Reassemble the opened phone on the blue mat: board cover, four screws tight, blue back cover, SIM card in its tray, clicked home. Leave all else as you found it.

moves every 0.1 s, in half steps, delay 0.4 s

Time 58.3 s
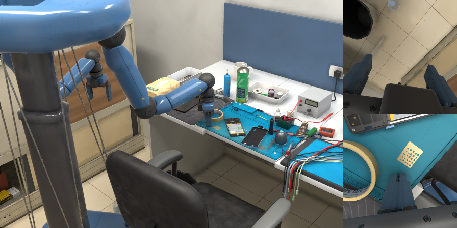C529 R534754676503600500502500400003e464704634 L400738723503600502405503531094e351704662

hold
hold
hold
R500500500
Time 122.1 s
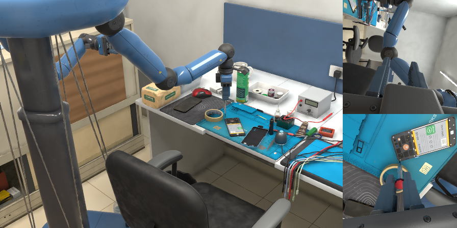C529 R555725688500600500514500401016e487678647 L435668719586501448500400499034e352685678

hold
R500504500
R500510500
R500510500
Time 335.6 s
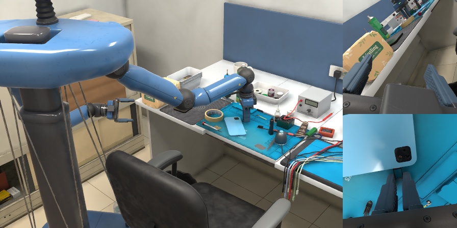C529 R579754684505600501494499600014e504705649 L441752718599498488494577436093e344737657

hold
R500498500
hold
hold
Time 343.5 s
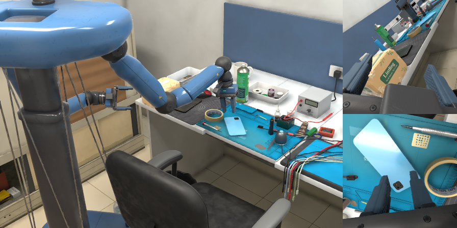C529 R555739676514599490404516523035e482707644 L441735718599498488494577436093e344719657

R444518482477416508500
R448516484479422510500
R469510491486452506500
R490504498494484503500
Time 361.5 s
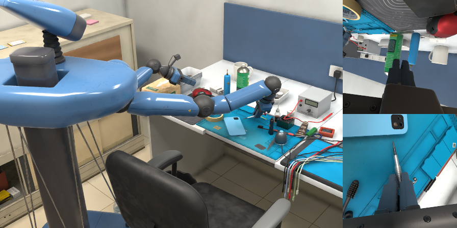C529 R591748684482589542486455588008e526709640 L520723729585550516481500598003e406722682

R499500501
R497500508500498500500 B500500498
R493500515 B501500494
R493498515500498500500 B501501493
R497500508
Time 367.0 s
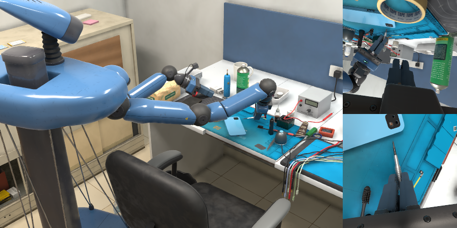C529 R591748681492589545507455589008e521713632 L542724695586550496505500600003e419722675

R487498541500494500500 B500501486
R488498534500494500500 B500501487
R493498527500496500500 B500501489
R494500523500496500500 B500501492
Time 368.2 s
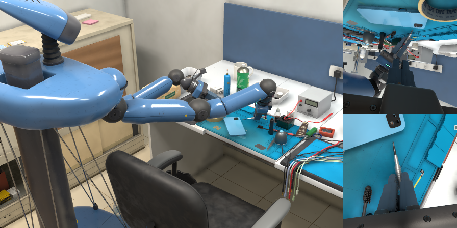C529 R591748680492589545508455589008e520707629 L548724679586550487515500599003e424722672

R497510500501500507500 L531558486487490498500
R496504499501500504500 L528554489489490497500
R494502500500500503500 L523548492489492497500
R494504500 L513538496
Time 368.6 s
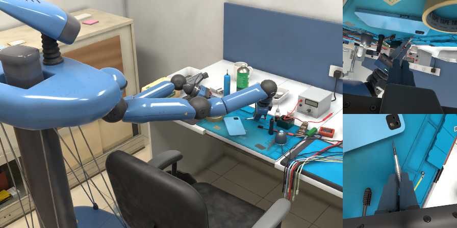C529 R591750681489588546510455589008e521703629 L553733678587548488510507599003e425721670

R494502500 L504526499
L501522499
R497498500 L500520500
L499516499
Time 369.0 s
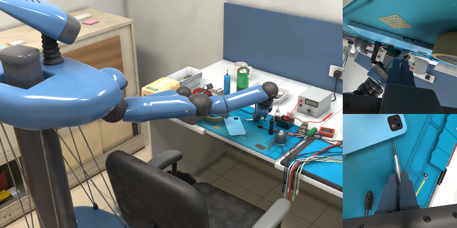C529 R590751680487588546511455589008e521701629 L558743676588546489505514599003e427716669

L500510500
L500508500
L499508501
L497510500
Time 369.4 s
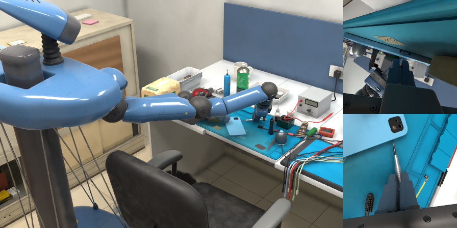C529 R589751680487588546511455589008e521704629 L558748676588546489505514599003e428715669

hold
hold
hold
hold
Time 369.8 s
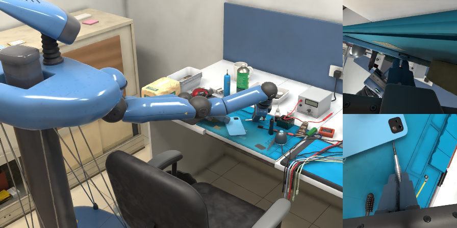C529 R589751680487588546511455589008e521704629 L558748676588546489505514599003e428715669

R500502500 L499512499
L499516499
R500502500 L499520499
L497522500
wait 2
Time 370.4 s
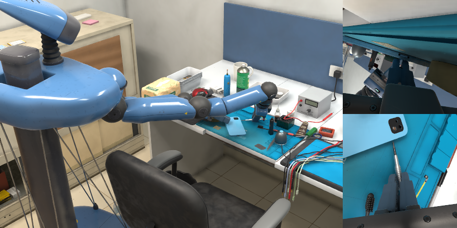C529 R589751680487588546511455589008e521704629 L558748676589545490505514599003e428714669

hold
hold
hold
R501504501
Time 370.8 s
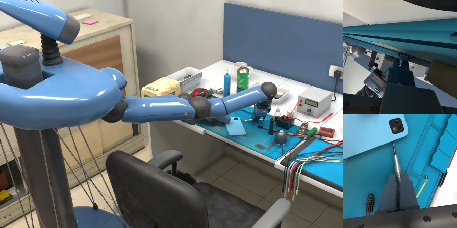C529 R589751680487588546511455589008e521704629 L558748676589544490505513599003e428714669

hold
hold
R503502500
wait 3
R501500501
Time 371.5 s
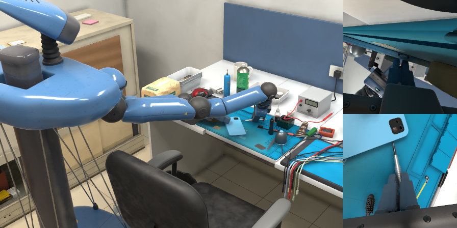C529 R589751680487588546511455589008e521704629 L558748676589544490505513599003e428714669

hold
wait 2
R497502500
R494502500
hold
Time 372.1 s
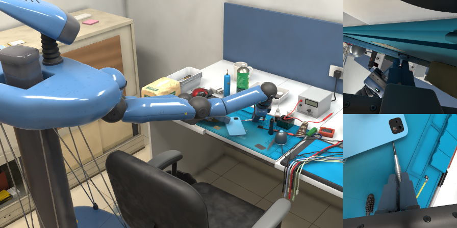C529 R589751680487588546511455589008e521704629 L558748676589544490505513599003e428714669

R499502501
R496502501
R494502500
hold
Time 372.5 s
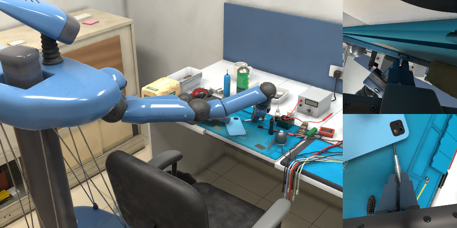C529 R588751680487588546511455589008e520708629 L558748676589544490505513599003e428714669

R494502500
hold
hold
hold
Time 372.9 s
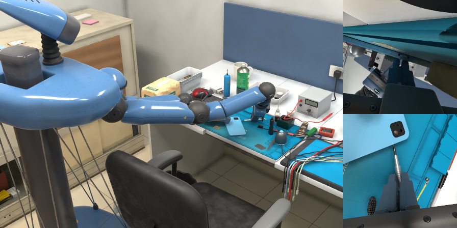C529 R587751680488588546511455589008e519710629 L559748676589544490505513599003e428714669

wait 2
L496528499
L496534499
L493540499
L492546497
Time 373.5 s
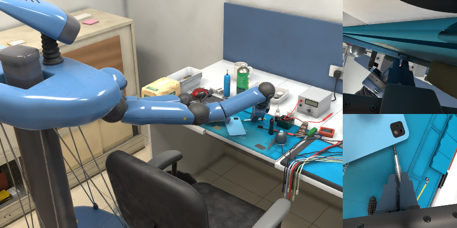C529 R587751680488588546511455589008e519711629 L559748676589544490505513599003e428714669

R494506503
R494508503 L492546497498500510500e499504499
Le497508497
R493510504
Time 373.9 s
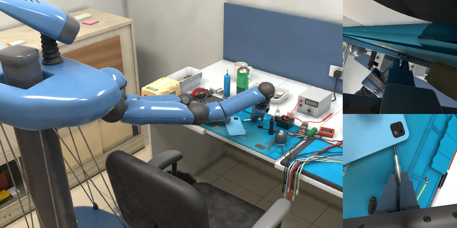C529 R587750680488588546511455588009e519711629 L559748676590543490505513599003e429709669

R491508503
R490510504
R490510504500496506500
hold
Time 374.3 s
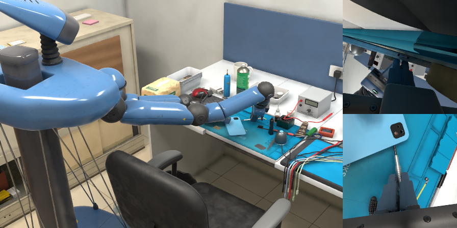C529 R587750680489588547511455588008e519712628 L559748676590542490504513599003e429709669

R490512504500496506504
hold
hold
hold
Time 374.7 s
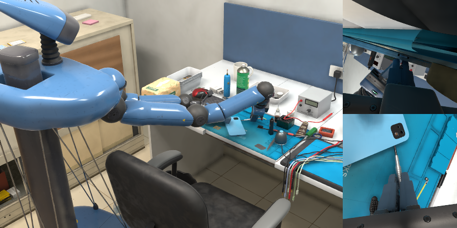C529 R587750680489588547511454588009e519713628 L559748676590542490504513599003e430709669

hold
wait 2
R496514507
R499514507
R503512506
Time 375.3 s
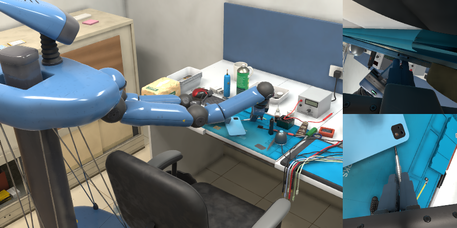C529 R586750679489587547511454588009e519714628 L559748676590542490504513599003e429709669

R506510506
R508510503
R511508503
R514506503
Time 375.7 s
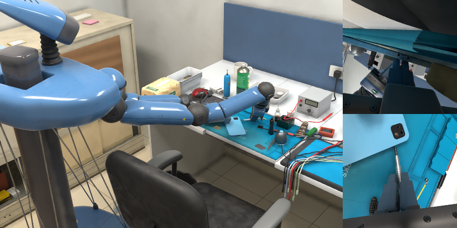C529 R587750680487587547511454588009e519711628 L559748676590542490504513599003e429709669

R517504503
R517500503 L490542498e494518500
R516498502 L490536498e493528499
L490532498e493524499
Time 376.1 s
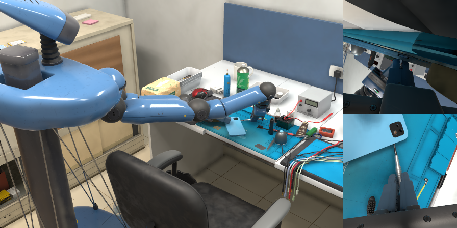C529 R588751680486587547510454588009e521705629 L559748676590542490504513599003e429709669

L490528498e496514499
L492522497e496510499
Re499506501 L493518499
L496518499
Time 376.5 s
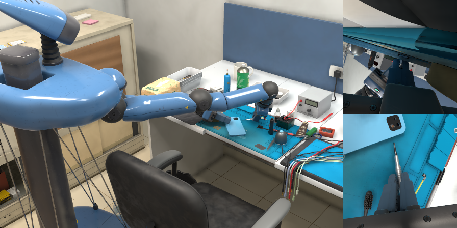C529 R590750680486587547511454588009e522694629 L559748676590543490505513599003e428713669

hold
hold
R499480501e494528500 L496500499
R497458500 L493482499
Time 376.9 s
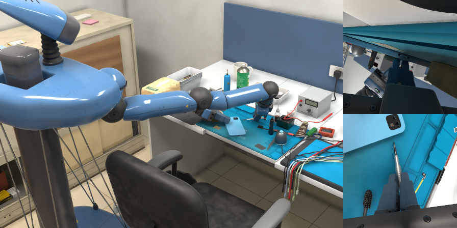C529 R590750681487587547511455588009e522694629 L558748676589544490504514599003e428715669

R496442499 L493466501
R497428497 L490458501501500501500
R500426492 L476454507507500504500
R506438483499506501500 L459454512511500509500
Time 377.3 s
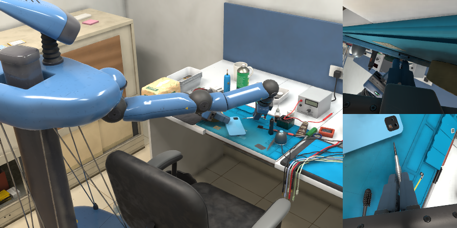C529 R590746681486588546511455588009e522698629 L558747676588546490504514599003e427717669

R517456461494532511500 L445454521517498511500
R529472438488562520500 L435454525521498516500
R538488418488578525500 L429454525522498517500
R543498407490586527500 L426452525524500519500
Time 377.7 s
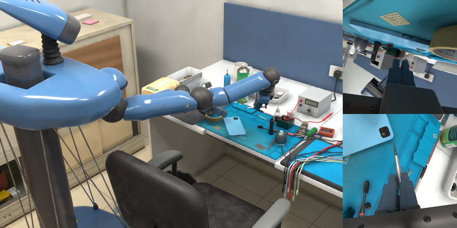C529 R591731679487588546512455588009e523692628 L552737677587549492504509599003e424724669

R545500403491588525500 L425452526524500519500
R545502403494588525500 L428452526522500520500
R546502401497590523500 L428452526521502521500
R546502401500590523500 L432454525520502520500
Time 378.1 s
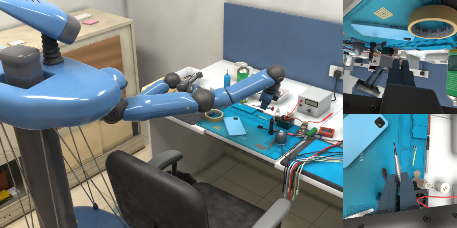C529 R599727662496590544565469570009e525693620 L537727683580560502502493600003e421730669

R545504406503590523500 L457472514513500513500
R543506410504588521500 L486490503504500504500
R533518428504570516500
R523530449504550510500
